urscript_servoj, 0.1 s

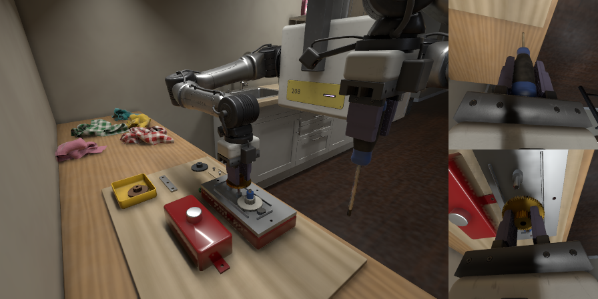R joints 80 13 -92 104 79 -89 3, 430 34 126, 0 0 -100, -100 4 0, 24. L joints 94 65 -75 123 102 -105 149, 407 303 317, 0 0 -100, -100 3 0, 29. Torso joints 382. Base. Camera 761 436 427, -53 -75 -40, -80 59 -3
servoj([1.3919, 0.2344, -1.6008, 1.8201, 1.3827, -1.5473, 0.0553]) # right
rq_move(189) # right
servoj([1.6459, 1.1311, -1.3103, 2.1542, 1.7842, -1.8244, 2.5954]) # left
rq_move(177) # left
set_torso([0.382])
set_base([0.000, 0.000, 0.0000])

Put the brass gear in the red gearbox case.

servoj([1.3871, 0.2343, -1.6041, 1.8175, 1.3777, -1.5435, 0.0537]) # right
rq_move(254) # right
servoj([1.6462, 1.1306, -1.3101, 2.1534, 1.7842, -1.8248, 2.5950]) # left
rq_move(254) # left
set_base([0.000, 0.000, -0.0004])
